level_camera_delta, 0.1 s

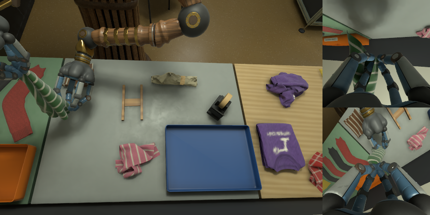R -367 421 272, 1 100 0, 9 0 -100, 0, tips 0 -9 179, 11 -1 178, 2 10 177, -8 2 179. L -322 660 263, -24 37 -90, 75 65 7, 18, tips 0 18 179, 20 0 179, 0 -19 179, -20 0 179. Base. Camera 800, 6 93 37, 100 -7 0

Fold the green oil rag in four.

R500500500t500524483i467501475m497468476r534498473 L500500500500500500491t500495500i495500500m500506500r505500500
